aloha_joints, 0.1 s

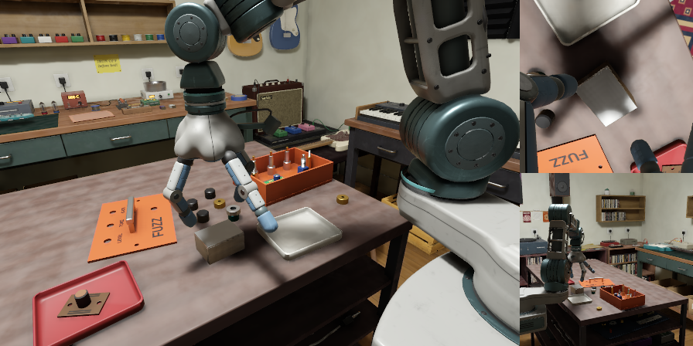R joints 16 -68 11 109 0 60 -50, 436 230 973, 0 0 -100, -20 98 0, 83, tips 0 -51 157, 124 0 138, 0 51 157, -124 0 139. Torso joints 584. Base. Camera 29 404 1222, 77 -50 -41, -55 -83 -3
[0.283, -1.188, 0.199, 1.901, -0.001, 1.046, -0.864, 0.52, 0.000, -0.051, 0.157, 0.124, 0.000, 0.138, 0.000, 0.051, 0.157, -0.124, 0.000, 0.139, 0.584, 0.000, 0.000, 0.000]

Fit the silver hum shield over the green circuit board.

[0.285, -1.189, 0.200, 1.904, -0.002, 1.041, -0.865, 0.52, 0.000, -0.051, 0.157, 0.124, 0.000, 0.138, 0.000, 0.051, 0.157, -0.124, 0.000, 0.138, 0.584, 0.000, 0.000, 0.000]
